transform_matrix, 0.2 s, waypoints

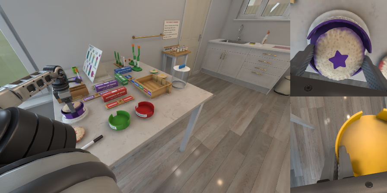R 527 -200 1224, 40 -5 -91, -13 -99 -1, 5. L 163 698 954, 0 0 -100, -18 -98 0, 84. Base. Head 43 36. Camera 104 60 1363, 60 56 -58, 68 -73 0
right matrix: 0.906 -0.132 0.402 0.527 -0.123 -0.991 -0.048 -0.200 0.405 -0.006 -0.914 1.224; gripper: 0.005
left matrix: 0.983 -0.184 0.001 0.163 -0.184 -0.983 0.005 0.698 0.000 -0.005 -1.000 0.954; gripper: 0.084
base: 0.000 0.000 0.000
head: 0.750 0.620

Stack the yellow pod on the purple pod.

right matrix: 0.905 -0.132 0.404 0.526 -0.120 -0.991 -0.056 -0.200 0.408 0.002 -0.913 1.224; gripper: 0.000
left matrix: 0.985 -0.174 -0.005 0.163 -0.174 -0.985 -0.002 0.698 -0.004 0.002 -1.000 0.939; gripper: 0.083
